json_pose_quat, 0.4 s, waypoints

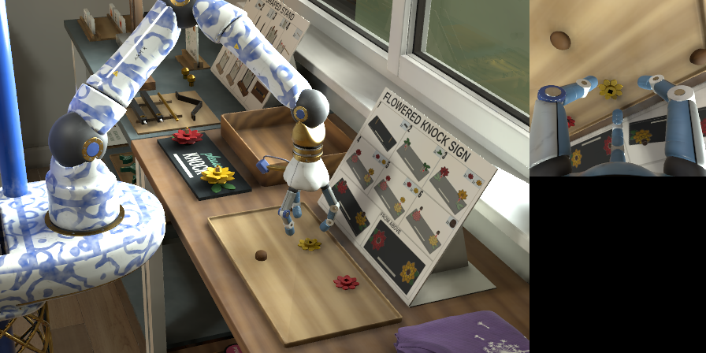R 481 -149 53, -1 0 -100, 90 43 0, 66, tips 0 -41 147, 35 20 146, -35 20 147. Base. Camera -149 -1531 930, 32 83 -46, 93 -36 2
{"arm": {"position": [0.481, -0.149, 0.053], "rotation": [0.003, -0.535, -0.845, 0.001], "gripper": 0.066, "thumb": [0.000, -0.041, 0.147], "index": [0.035, 0.020, 0.146], "middle": [-0.035, 0.020, 0.147]}, "base": [0.000, 0.000, 0.000]}

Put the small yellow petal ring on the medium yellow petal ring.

{"arm": {"position": [0.485, -0.170, 0.044], "rotation": [-0.001, -0.534, -0.845, 0.002], "thumb": [0.000, -0.041, 0.146], "index": [0.036, 0.020, 0.146], "middle": [-0.036, 0.020, 0.147]}}
